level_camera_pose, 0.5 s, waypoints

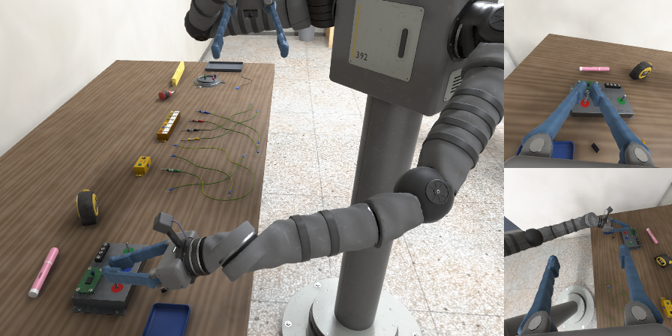R -5 234 833, 0 63 -78, -100 2 2, 124. L -252 547 534, -93 34 17, 18 1 98, 7. Camera 621, 0 53 85, 100 0 0
R499558458500563422400502502124 L437637383407534517518501598007

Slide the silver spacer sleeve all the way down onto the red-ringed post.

L437639383407534517518501598006
